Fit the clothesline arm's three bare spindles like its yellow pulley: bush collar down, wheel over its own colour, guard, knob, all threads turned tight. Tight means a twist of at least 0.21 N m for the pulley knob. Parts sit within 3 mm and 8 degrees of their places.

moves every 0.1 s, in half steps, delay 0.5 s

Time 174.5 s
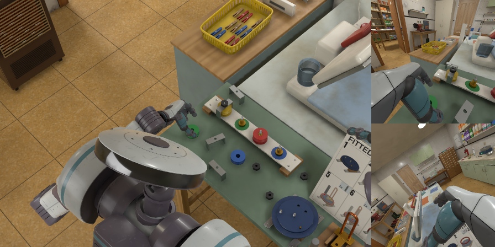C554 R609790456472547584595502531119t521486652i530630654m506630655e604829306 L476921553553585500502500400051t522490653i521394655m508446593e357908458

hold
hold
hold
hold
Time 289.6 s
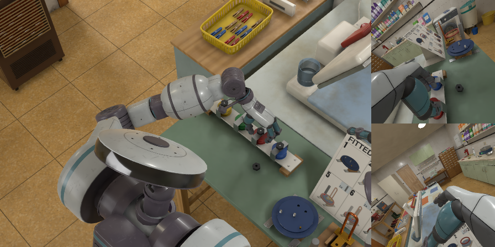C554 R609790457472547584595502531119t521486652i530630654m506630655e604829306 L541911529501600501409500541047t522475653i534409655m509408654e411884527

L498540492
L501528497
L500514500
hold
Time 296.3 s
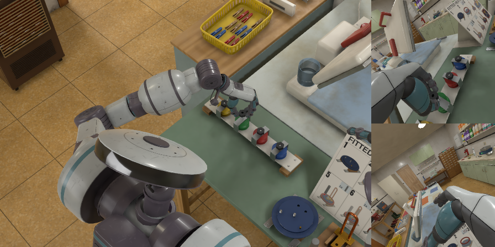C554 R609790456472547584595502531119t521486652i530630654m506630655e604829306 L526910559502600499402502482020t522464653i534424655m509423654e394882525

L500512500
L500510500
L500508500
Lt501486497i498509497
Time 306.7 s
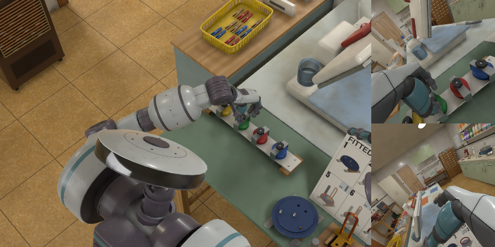C554 R610790456472547584595502530119t521486652i530630654m506630655e604829306 L530914560500600500421500438040t528476654i534416654m509416654e401891518

L529502451
L543502465t501501500i500512499
L545502486i499510499m501505498
L535500511500500500500i500502500m501507498
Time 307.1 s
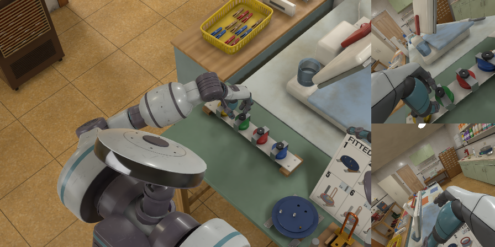C554 R609790457472547584595502531119t521486652i530630654m506630655e604829306 L521914561500600501422500437034t520467653i534410655m509415655e393890518

L515498537i500499500m500503499
L493500548m500501500
L471502544i500498500m500499500
L458502537t493494499
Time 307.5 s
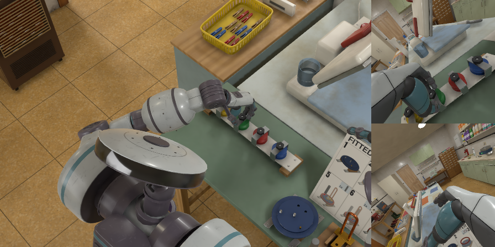C554 R609790457472547584595502530119t521486652i530630654m506630655e604829306 L528915554500600500423500437035t521469653i534416655m509411656e400893517

L470502524t492490498
L490502507500500500500t497494499
L500500500t500499500
hold
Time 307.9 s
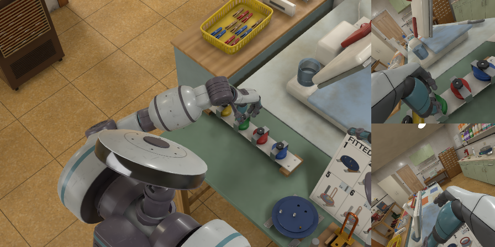C554 R610790456472547584595502530119t521486652i530630654m506630655e604829306 L529914560500600500423500437040t528476654i534416655m509416654e401891518

Lt501501500
Lt501501500
L491502496
L477502482500498500500
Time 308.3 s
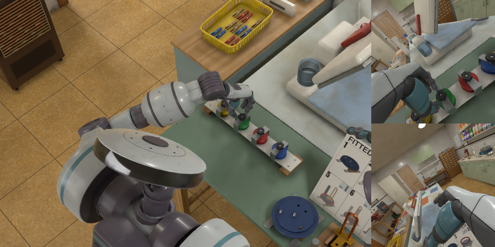C554 R609790457472547584595502531119t521486652i530630654m506630655e604829306 L524915565500600500423500436032t520467653i534415654m509415654e397890519

L478500466
L496498453
L520500451
L539502458i500511498
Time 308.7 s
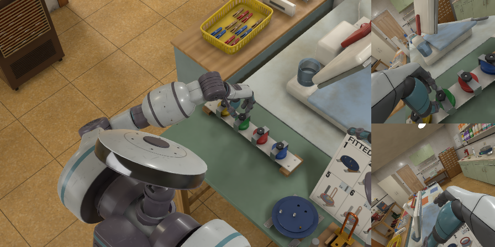C554 R609790456472547584595502531119t521486652i530630654m506630655e604829306 L524915564500600501423500436033t521468653i534415654m509415654e396890519

L546502476i499513498
L542502499i499505500m500508499
L524500526i500500501m500506499
L503498546i500498501m500501500
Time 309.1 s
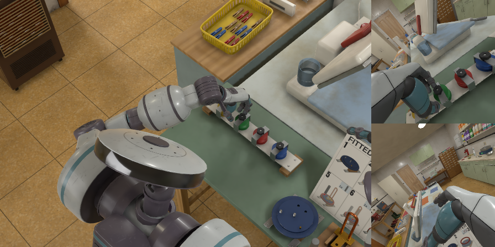C554 R609790457472547584595502531119t521486652i530630654m506630655e604829306 L522914558500600501424501435039t521469653i534405656m509415654e395892516

L482500548
L462502540i500499500
L454502524t493491499e453482504
L458502497t495490499
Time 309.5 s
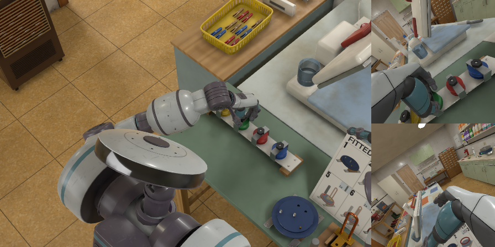C554 R610790456472547584595502530119t521486652i530630654m506630655e604829306 L530915555499600501424500436032t521469653i533418654m509415654e403893517

L474500471t499497500
L497500454t501500500
L520500451
L540502455i500510498
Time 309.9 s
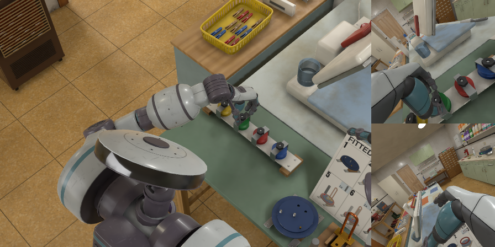C554 R609790456472547584595502531119t521486652i530630654m506630655e604829306 L525915563499600501424500435037t523473654i534416655m509416654e397890518

L545500474t500501500i499512498
L542502499m501507498
L524500526i501500500m500506498
L503498546i500498500m500501499
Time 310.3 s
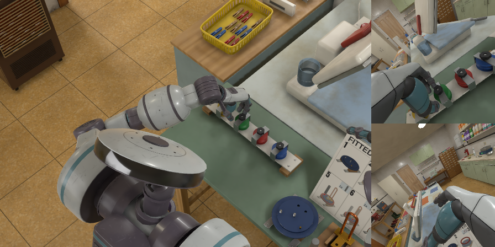C554 R609790457472547584595502531119t521486652i530630654m506630655e604829306 L522914558500600501424501435037t521468653i534405656m509416654e394892516

L482500548m500500501
L462500540m500499501
L454502524t493491499
L458502497t495490499
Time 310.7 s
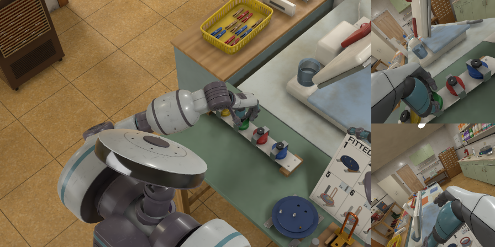C554 R610790456472547584595502530119t521486652i530630654m506630655e604829306 L531915556499600501424500436032t521469653i533418654m509416654e403893517

L474502471t499497500
L497498454t501500500
L520500451
L538502456i501510499
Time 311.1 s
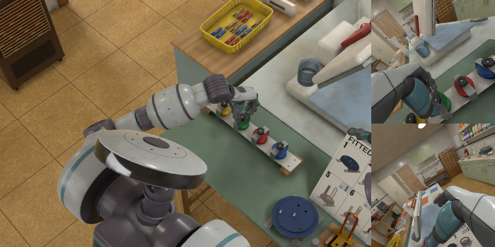C554 R609790456472547584595502531119t521486652i530630654m506630655e604828306 L525914563500600501424500435037t522473654i533416654m509416655e397891518

L545502474i500512499
L544502498m501507498
L526500525t500501500i500501500m500506498
L505498545i500498500m500501499
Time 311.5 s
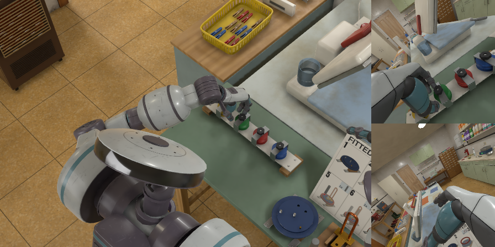C554 R609790457472547584595502531119t521486652i530630654m506630655e604829306 L522914558500600501424501435037t521468653i533405656m509415655e395892516

L481500546m500499500
L460500541e461480511
L450502526t490494499
L454502503t489491498
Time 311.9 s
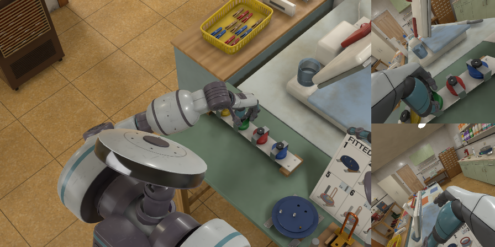C554 R609790456472547584595502530119t521486652i530630654m506630655e604829306 L530915555499600501424500436031t521468653i534418654m509415654e403894517

L473504473t497496499
L497500454t500499500
L521500449t502501501
L541502452i500509499
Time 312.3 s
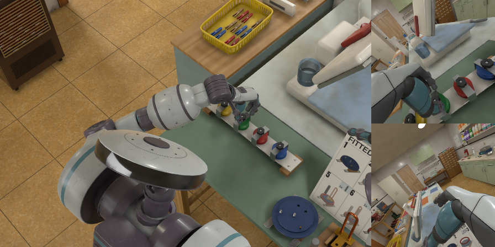C554 R610790456472547584595502530119t521486652i530630654m506630655e604829306 L526914563499600501424500435038t525474654i534416655m509415654e397890519

L545500474i499513498
L546500494i499509499
L528498524i500501500m501506499
L505498545i500498500m500502500
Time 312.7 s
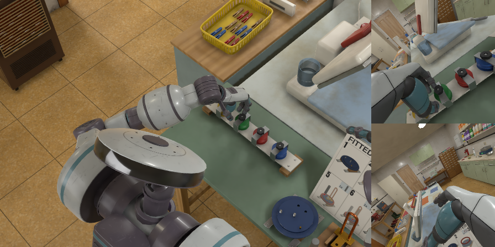C554 R609790457472547584595502531119t521486652i530630654m506630655e604829306 L522915558500600501424501435037t520468653i534405656m509415654e394892517

L481502546i500497500
L460500541
L460500532t492492498m500499500
L480502517500502500500t492490497
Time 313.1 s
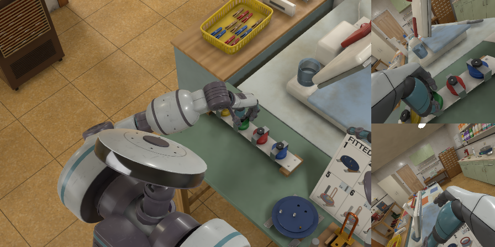C554 R610790456472547584595502530119t521486652i530630654m506630655e604829306 L530915555500600501424500435032t521469654i533419654m509414654e403893517

Lt498497499
L502500499t501501500
L500498500
hold
